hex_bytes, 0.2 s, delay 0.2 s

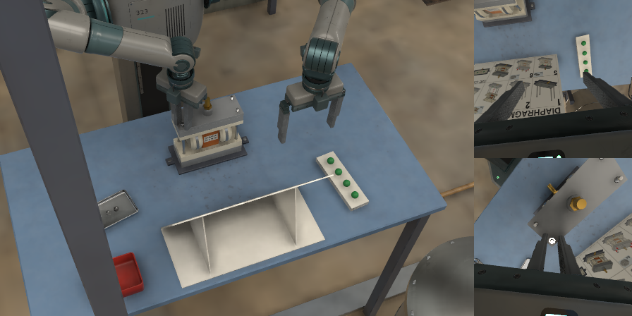R -102 1339 1099, 0 100 0, 85 0 -53, 22. L 219 1229 996, 0 100 0, 92 0 39, 128. Base. Camera 2420, 3 81 59, 100 -3 0

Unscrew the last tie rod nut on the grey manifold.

7FC7FB7FD809803809F3E800800800800800800000800800800
